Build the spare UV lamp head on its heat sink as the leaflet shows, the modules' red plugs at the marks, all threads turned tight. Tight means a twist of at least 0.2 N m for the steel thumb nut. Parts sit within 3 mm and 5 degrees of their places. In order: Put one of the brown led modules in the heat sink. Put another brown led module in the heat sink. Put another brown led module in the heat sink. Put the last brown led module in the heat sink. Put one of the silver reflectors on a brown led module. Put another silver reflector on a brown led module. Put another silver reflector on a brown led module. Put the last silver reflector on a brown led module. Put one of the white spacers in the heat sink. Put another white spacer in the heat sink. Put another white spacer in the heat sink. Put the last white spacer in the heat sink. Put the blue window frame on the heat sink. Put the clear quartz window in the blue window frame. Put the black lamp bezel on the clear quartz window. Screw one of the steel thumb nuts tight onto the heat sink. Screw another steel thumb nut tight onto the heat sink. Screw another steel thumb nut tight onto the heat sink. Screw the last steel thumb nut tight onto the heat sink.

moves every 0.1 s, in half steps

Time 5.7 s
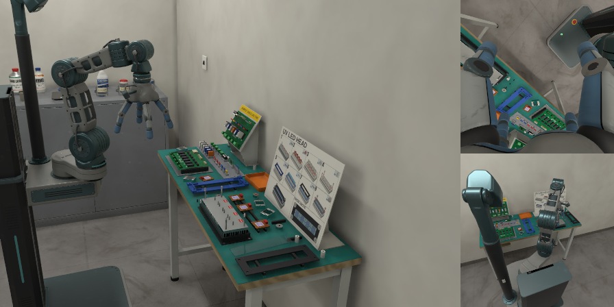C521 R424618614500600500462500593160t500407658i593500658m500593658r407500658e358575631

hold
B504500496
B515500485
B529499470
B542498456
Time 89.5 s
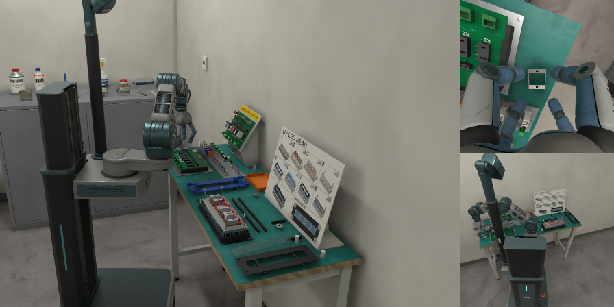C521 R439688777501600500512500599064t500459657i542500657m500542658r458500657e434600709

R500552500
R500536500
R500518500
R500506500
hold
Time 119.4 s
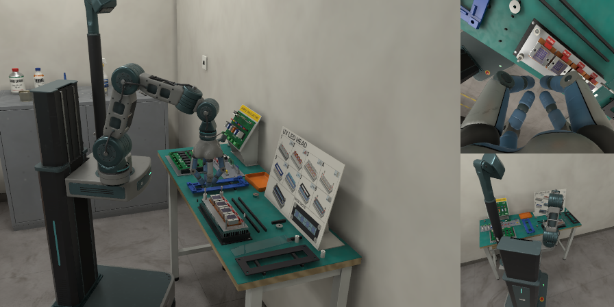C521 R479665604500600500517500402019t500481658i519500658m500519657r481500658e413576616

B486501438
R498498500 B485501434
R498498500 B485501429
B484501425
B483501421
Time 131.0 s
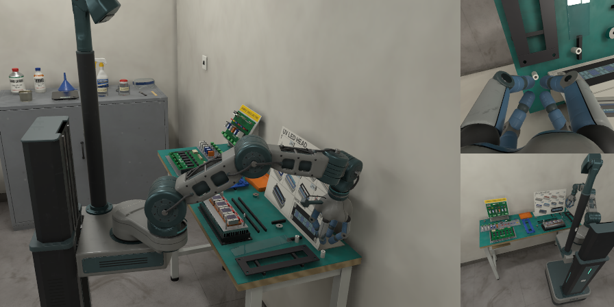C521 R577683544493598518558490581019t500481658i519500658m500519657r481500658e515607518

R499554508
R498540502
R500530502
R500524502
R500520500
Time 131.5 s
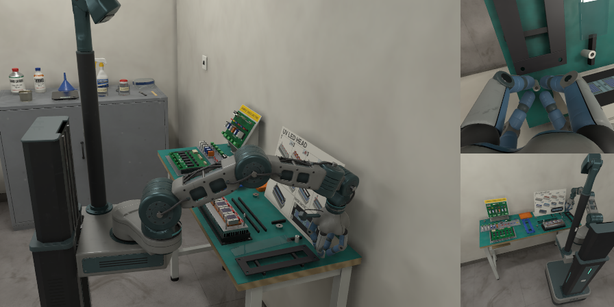C521 R577694545493598518558490581019t500481658i519500658m500519657r481500658e515613518

R500512500
hold
hold
Rt500505500i494500500m500495500r505500500
hold
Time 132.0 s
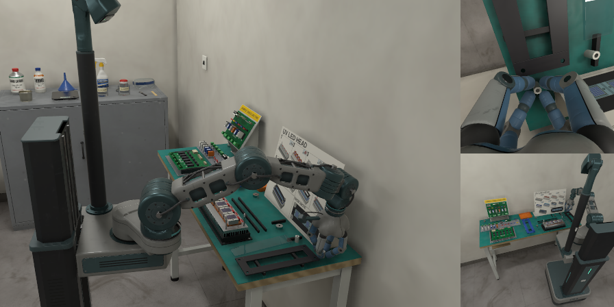C521 R577695545493598518558489581014t500483658i517500658m500517657r483500658e515614518

Rt500506500i494500500r505500500
Rt500506500i494500499m500495500r506500500
Rt500503498i495500497m500496498r504500498
Ri494500497m500494497r505500497
R500498500r505500496
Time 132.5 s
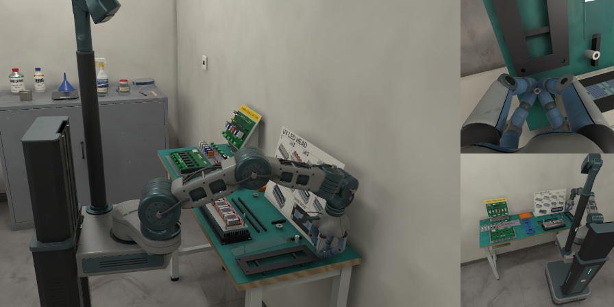C521 R577695545493598518558490581010t500486657i514500658m500515658r485500658e515614518

R500484500i495500497m500496497
R500464500m500496498
R498434498500504500500
R491408491498508500500
R479396474498516500500
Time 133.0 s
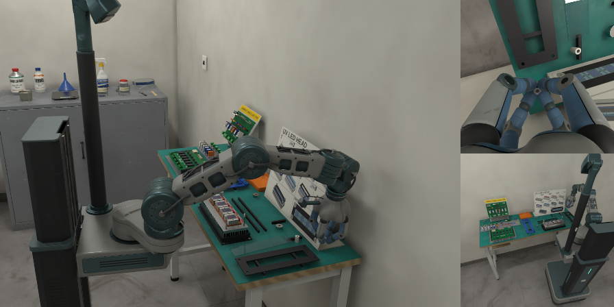C521 R575679544495598517561490578010t500486657i514500657m500515657r485500657e513606518

R464400456496524500500
R450426434496532502500
R438454419494536503500
R430480408494540501500e409472447
R426492406496540500500
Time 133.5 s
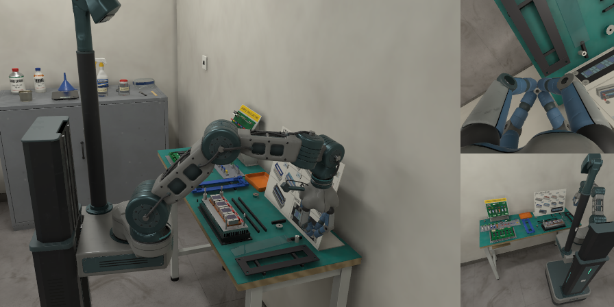C521 R561665525500599514583493556010t500486657i514500657m500515657r486500657e494593508

R422498409496538500500
R418500423496532500500
R412500477498524500500
R410500535498516500500
R424500584498508500500
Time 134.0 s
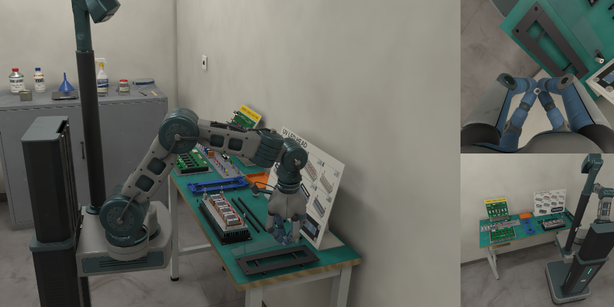C521 R538666519503599511593493535010t500486657i514500657m500515657r486500657e469584503

R437498607
R446500615e468488536
R446500617e474494535
R444500616
R444500616
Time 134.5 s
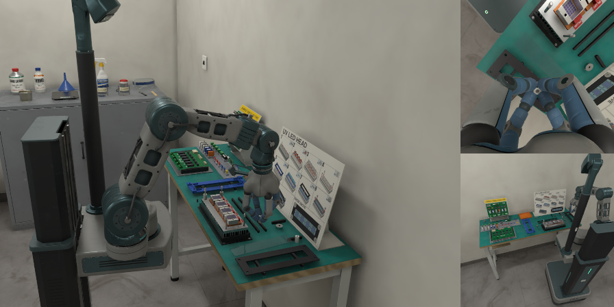C521 R524665549503599511593493535010t500486657i514500657m500515657r486500657e459580513

R448502615
R449504609
R458510584i496500498r504500498
R473514556
R487512526
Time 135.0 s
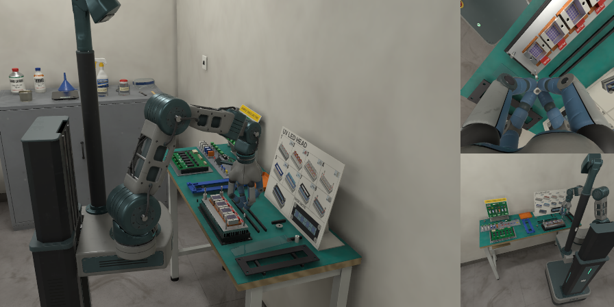C521 R514668571503599511593493535010t500486657i514500657m500515657r485500657e459579521

hold
hold
hold
R502514500
R502526502
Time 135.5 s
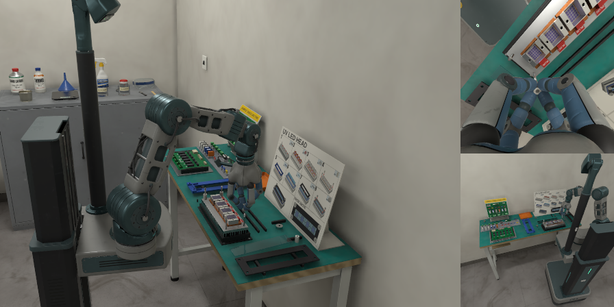C521 R514670571503599511593494535010t500486657i514500657m500515657r485500657e460579521

R500528502
R500522500e501510506
hold
R500504500
Rm499495497
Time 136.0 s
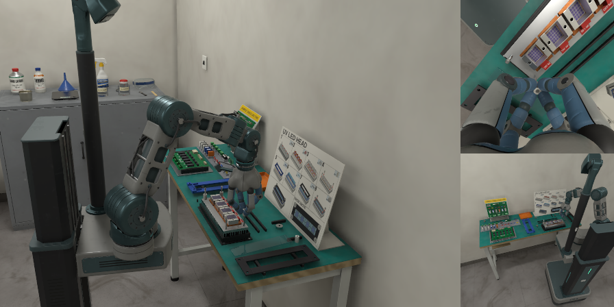C521 R514674572503599511593493535010t500486657i514500657m500515657r485500657e460581522

hold
hold
R500520500
R500542500
R500550500
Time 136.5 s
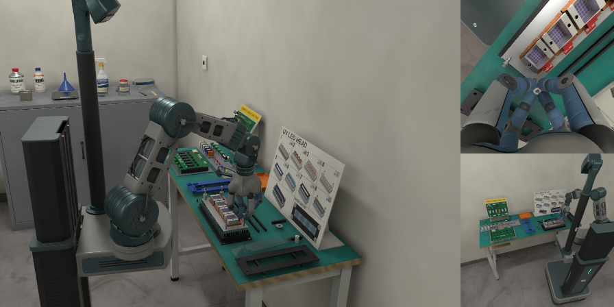C521 R514679572503599511593494535009t500486657i514500657m500514657r485500657e462582523

R500544500
R500528500
hold
R498500498
hold
